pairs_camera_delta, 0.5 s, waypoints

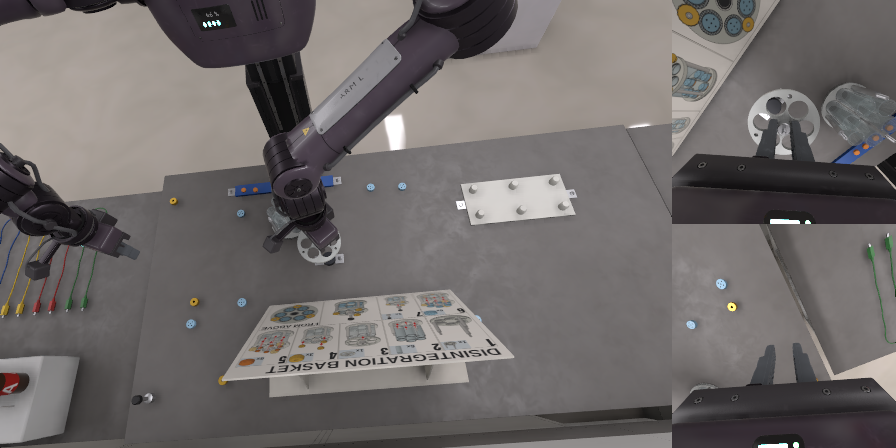R -443 58 709, 9 39 92, -95 -25 20, 23. L -40 34 738, 8 39 92, -65 -68 35, 17. Base. Camera 790, -9 -39 -92

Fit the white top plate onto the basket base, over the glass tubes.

R: position x=-1 y=+0 z=+0 | L: position x=-80 y=-83 z=+10 rotation rx=-0.7 ry=-2.1 rz=-5.4 grip=-6 | base forward=+0 left=+0 turn_left=+0.0
